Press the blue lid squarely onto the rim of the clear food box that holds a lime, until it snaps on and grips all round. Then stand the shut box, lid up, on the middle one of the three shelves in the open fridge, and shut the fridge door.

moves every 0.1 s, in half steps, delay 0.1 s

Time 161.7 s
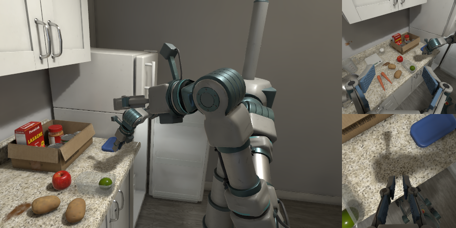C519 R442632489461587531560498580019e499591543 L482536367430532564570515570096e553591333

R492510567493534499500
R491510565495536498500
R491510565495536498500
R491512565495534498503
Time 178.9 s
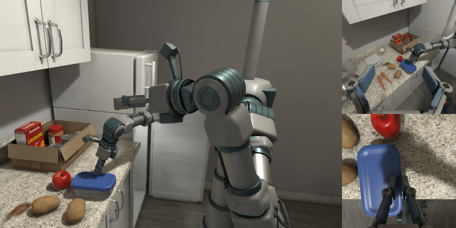C519 R431638446466594503508500600010e496587510 L482536367430532564570515570096e553591333

R502486504
R503486501
hold
hold
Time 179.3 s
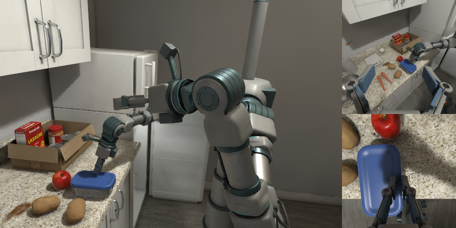C519 R431636446466594503508500600010e496586511 L482536367430532564570515570096e553591333

hold
hold
R503498503498498501500
R503502503
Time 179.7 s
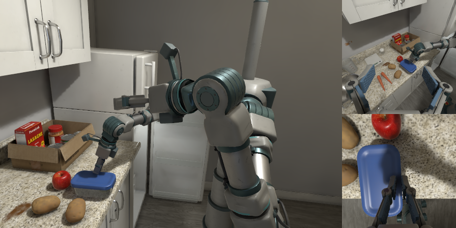C519 R431636446466594503508500600010e496586511 L482536367430532564570515570096e553591333

R503504503
R503502503498500501516
hold
hold
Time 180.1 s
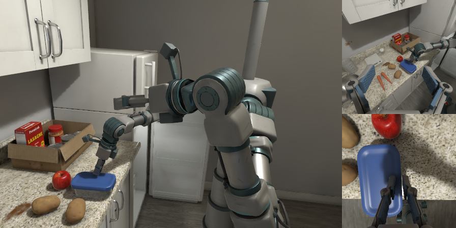C519 R431638446466594502507501600021e496587511 L482536367430532564570515570096e553591333

hold
R503496503
R503482503
R509466501500500500509
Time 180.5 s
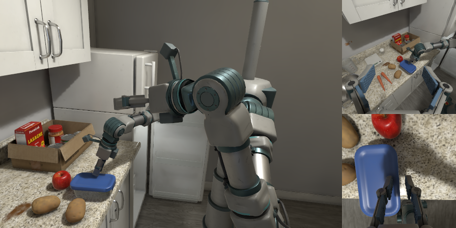C519 R431637446466594502507501600027e496587511 L482536367430532564570515570096e553591333

R523462497500500504500
R537472490501500513533
R550492479503500523500
R556510467503500532535
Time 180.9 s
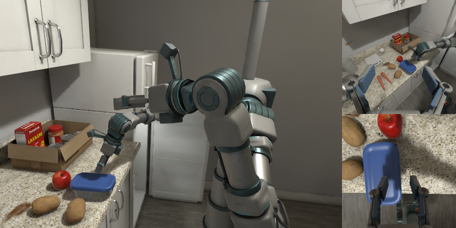C519 R436631444459591502507501600056e495587514 L482536367430532564570515570096e553591333

R558518464502500534500
R556522467502500536527
R549526472502502536500
R541530480502502536505
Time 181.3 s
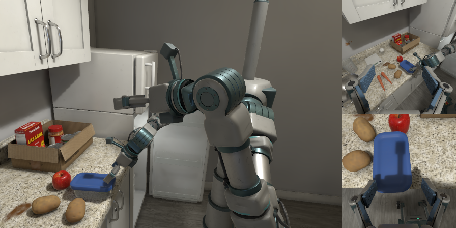C519 R448636437437578504506501600095e499593514 L482536367430532564570515570096e553591333

R532534488502500536500
R524536496504500535500
R520540502503500533500
R519538503502500534500
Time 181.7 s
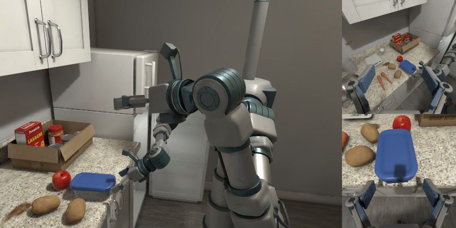C519 R454644434419559506507500600096e503600511 L482536367430532564570515570096e553591333

R516532502501500528500
R513520501502500519500
R507510501500500511500
R503502503
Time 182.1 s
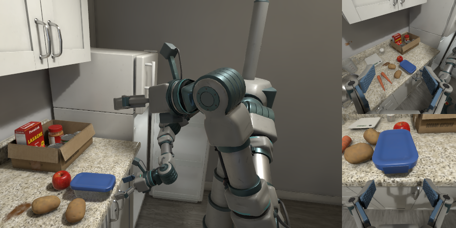C519 R457650434410543506507500600096e507605509 L482536367430532564570515570096e553591333

hold
hold
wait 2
R501496502
hold
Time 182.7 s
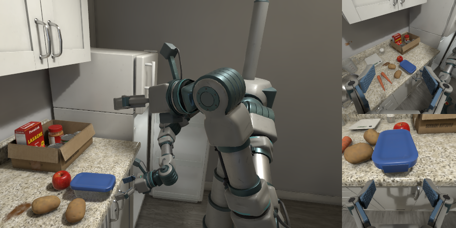C519 R457650434410542506507501600096e507605508 L482536367430532564570515570096e553591333

hold
hold
R478502501500498500500
R452508499500494500500
R438510498503494501500
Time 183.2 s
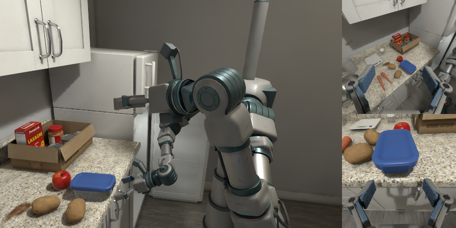C519 R455651434410542505506501600096e507605508 L482536367430532564570515570096e553591333

R439508500501494502500
R450502500500496500500
R464500502
R481498502
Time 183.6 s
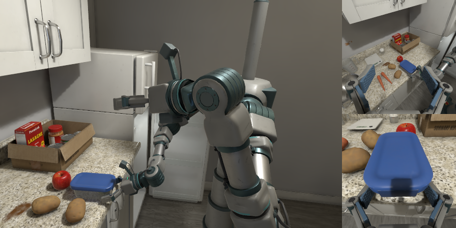C519 R442654433409542503503499600096e506603506 L482536367430532564570515570096e553591333

hold
hold
R502496504498500501493
hold
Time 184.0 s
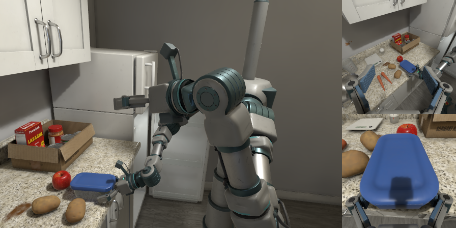C519 R440654433409542503503499600096e506602506 L482536367430532564570515570096e553591333

R503496503500500500500
hold
hold
R501496502500500500460
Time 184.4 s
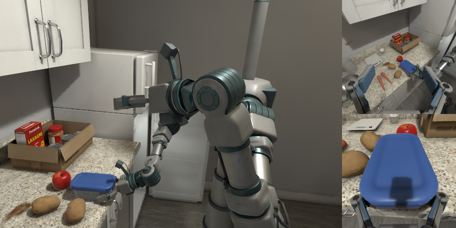C519 R440654433409542502503500600089e506602506 L482536367430532564570515570096e553591333

R501496502500500500460
R501496502500500500460
R503496503500500500490
R503496503500500500490
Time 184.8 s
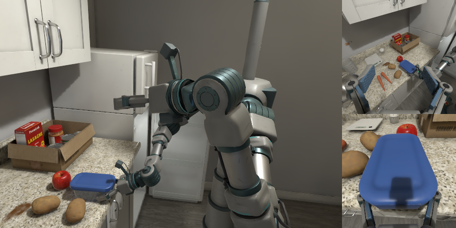C519 R439654433409542503503500600076e506602506 L482536367430532564570515570096e553591333

R503496503500500500490
hold
hold
hold
hold
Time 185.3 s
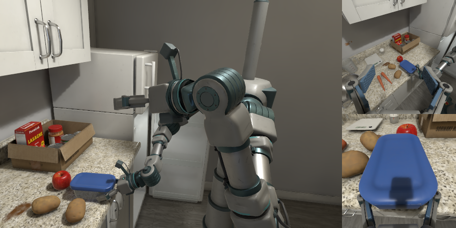C519 R440654433409542502503500600076e506602506 L482536367430532564570515570096e553591333

R514476503
R531458506498500501500
R559460525e487494536
R581472546
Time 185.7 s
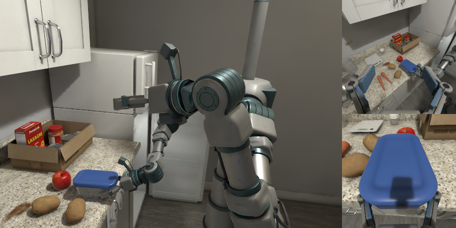C519 R444649434410543502502500600076e505602508 L481536367430532564570515570096e553591333

R582480569501498502500
R570484585
R559486597
R552488600
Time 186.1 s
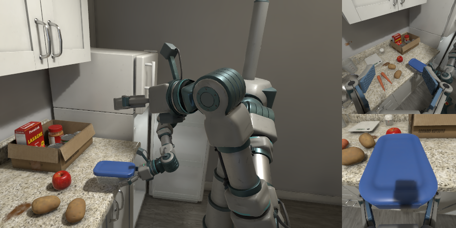C519 R460645449409542500501500600076e503603525 L482536367430532564570515570096e553591333

R549488603
R546488607
R540490607501504502500e514484588
R536490609501506502500
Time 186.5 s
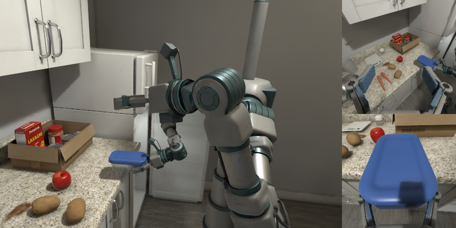C519 R470644471409543501501500600076e505602545 L482536367430532564570515570096e553591333

R533490608500506500500
R532492610500506500500
R530492611501508502500
R529492612501510502500e541470585
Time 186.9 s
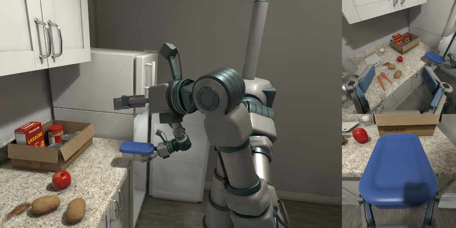C519 R477642494410543504505500600076e511598565 L482536367430532564570515570096e553591333

R526492611501510502500e546466581
R522494612500512500500e555464581
R523496614500514500500e561462576
R522494612501514502500e563460571
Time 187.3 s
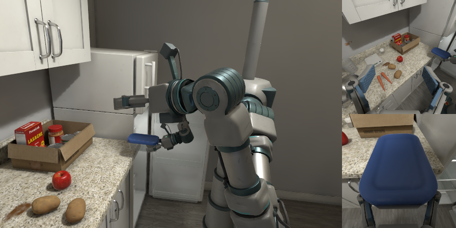C519 R481642517410543511513500599076e522591584 L482536367430532564570515570096e553591333

R520496613501516502500e567460565
R518498612500518500500e568460558
R514500614500520500500e567458549
R514502614500524500500
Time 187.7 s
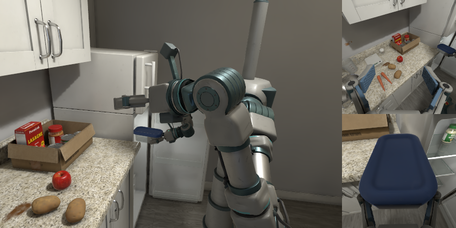C519 R485641541412543522524500597076e537582598 L482536367430532564570515570096e553591333

R512504614500526500500
R508506614500528500500
R503512614501530502500
R500516611501534502500
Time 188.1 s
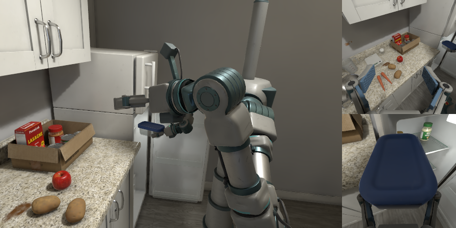C519 R487643566418543538543500590076e550574606 L482536367430532564570515570096e553591333

R495524609500534500500
R489530601500532500500e493496499
R486532578500522500500
R486526554500512500500
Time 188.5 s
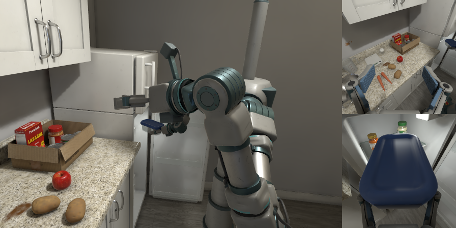C519 R485650588429542556562500578076e554572608 L482536367430532564570515570096e553591333

R494514527500506500500
R501502506
hold
hold
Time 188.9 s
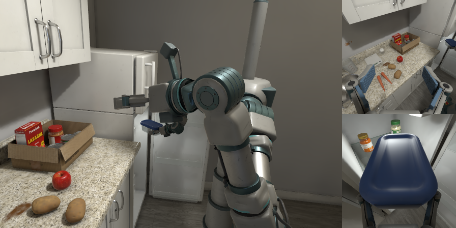C519 R484653593432543559566500576076e553572607 L482536368430532564570515570096e553591333

hold
hold
R501498497
hold
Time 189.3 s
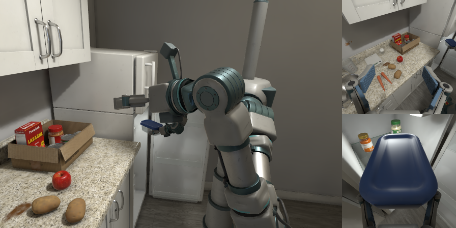C519 R483653593431543559565500576076e553572607 L482536368430532564570515570096e553591333

hold
R502496499
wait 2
R502498499 L504500500
R502502499e503510501 L503504501e500506500
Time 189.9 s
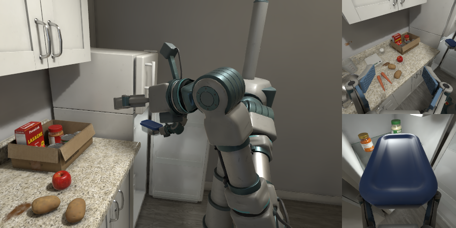C519 R483653593431543559565500576076e552573607 L482536368430532564570515570096e553591334

R502510499e509520501 L502512499e500514500
R504518500e512530502 L502518499e499522498
R503526501e509536501 L504526498e499528498
R502532499e507542501 L504532500e499536498
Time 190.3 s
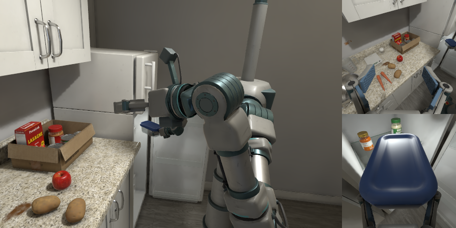C519 R483656593432543559565500576076e554577607 L482539367430532564570515570096e553594334

R502538499e507548501 L503538501e500542500
R502544499e506552499 L503546501e499548503
R503550501e504554498 L502552499e501554506
R503546501e502550499 L502546499e499548503
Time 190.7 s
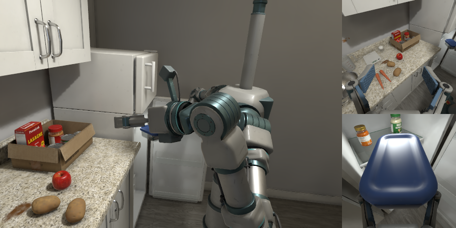C519 R483665593432543559565500576076e555587607 L482548368430532564570515570096e553603334

R502542499e503546501 L502542499e498544501
R502538499e503544501 L503538501e497540499
R504538500e503544501 L503540501e499542498
R503538501e503546501 L503540501e499542498
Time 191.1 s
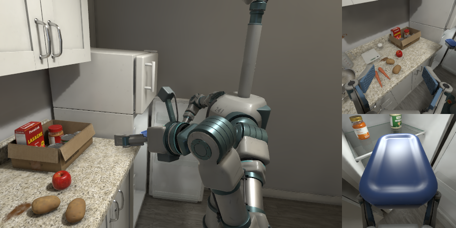C519 R483675593431543559565500576076e556597607 L481558367430532564570515570096e553613334

R502540499e503546501 L502540499e497542499
R502542499e502548499 L502542499e496544502
R502538499e503544501 L502540499e498542501
R503536501e503542501 L503538501e497540499
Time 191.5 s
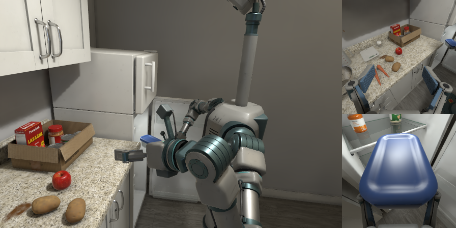C519 R484685593431543559565500576076e556607607 L481568367430532564570515570096e553623334

R503538501e501544502 L504540500e497542499
R504540498e501546502 L504540500e497542499
R502540499e500546500 L502542499e496542500
R502540499e500544500 L502540499499500498500e496542500
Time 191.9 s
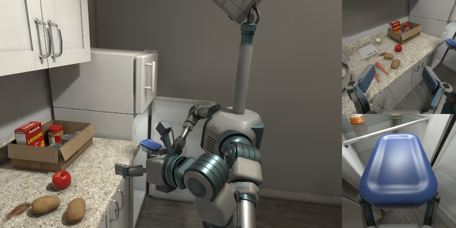C519 R484694593431543559565500576076e557617608 L481577367430532564570515570096e552632334

R502538499e498542501 L503538501e496540500
R502536499e498540501 L503536501e496540500
R503536501e501540502 L502538499e496542500
R503536501e501542502 L502536499e497542499
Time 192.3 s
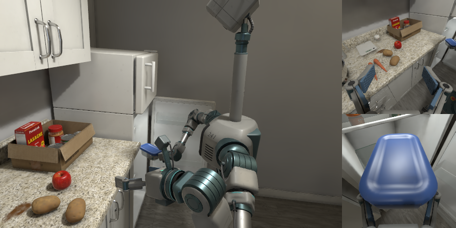C519 R484703593432543559565500576076e557626608 L481586368430533564570514570096e551641334

R502536499502500499500e499542503 L502536499e497540499
R502536499e498540501 L502536499e496540500
R502534499500500500500e498538501 L502534499e496538500
R502534499e499536503 L503534501e496540500
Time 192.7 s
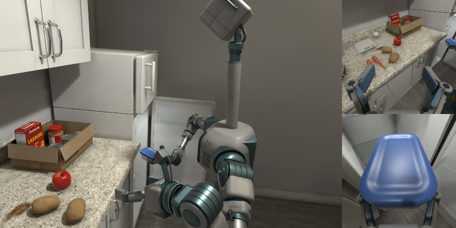C519 R484712593432543559565499576076e557634608 L481595367430533564570514570096e551650334

R503536501e498538501 L503536501e496542500
R503534501e499538503 L503536501e496540500
R502534499e499538503 L502536499e495540498
R502538499e496542502 L502538499e493542499
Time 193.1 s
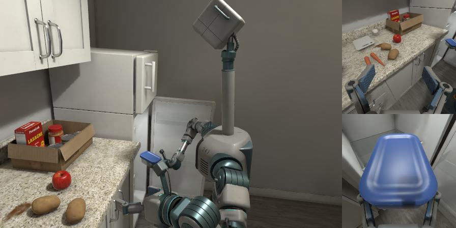C519 R484720593432543559565500576076e556643608 L481603368430533564570514570096e550658334

R500538500e496542502 L503538501e494544501
R500536500e496540502 L503538501e494542501
R502534499e496538502 L502534499e493540499
R502534499e496540502 L502536499e491542499
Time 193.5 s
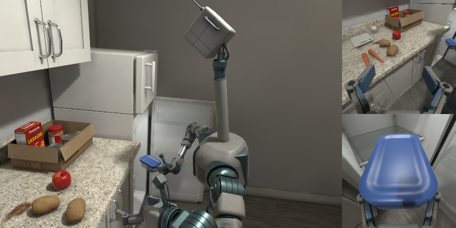C519 R484729593432543559565500576076e556651609 L481611368430533564570514570096e548668334

R503536501e498542501 L504538500e491544499
R501532502e499540503 L504534500e493542499
R500526500e497534503 L504526500e491534495
R500518500501500502500e497528503 L504518500501500502500e491526495
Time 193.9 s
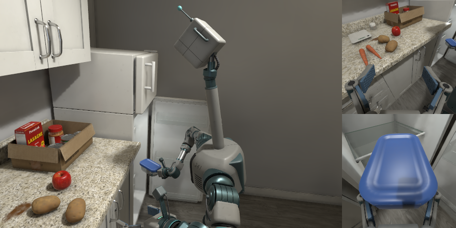C519 R484737593432543559565500576076e555660609 L481620368430533564570514570096e547677334

R500510500e498520501 L504512500e493520499
R500502500e500512500
R500498500501500502500
hold
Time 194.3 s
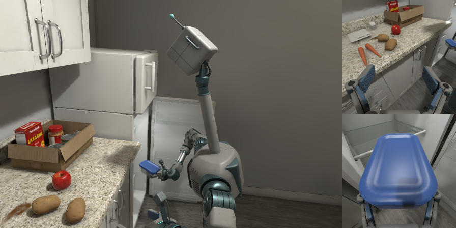C519 R483739593432542559565500576076e555663610 L482623368430532564570515570096e545681334

L502500499
hold
hold
R482492519500496500500
R458484540500492500500
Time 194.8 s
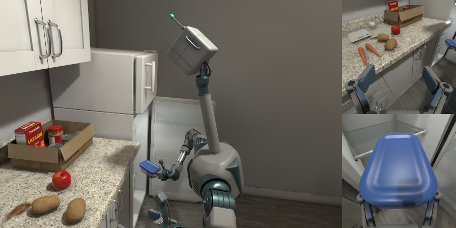C519 R483740593431542559565500576076e555664610 L482623367430532564570515570096e545681334

R441478556500490500500
R432476564500490500500
R427474568500488500500
R425476567501486502500
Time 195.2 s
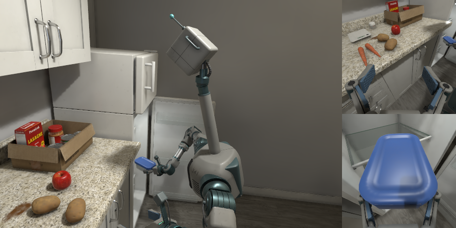C519 R471737603428543555560500580076e555658611 L482623367430532564570515570096e545681334

R423478564501486502500
R420480563500486500500
R417484560500486500500
R414490552501486502500
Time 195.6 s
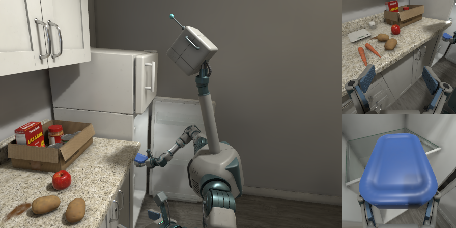C519 R454733618423543547552500585076e554657611 L482623368430532564570515570096e545681334

R411502541501484502500
R407514527500484500500
R409528506500488500500
R414534492501494502500
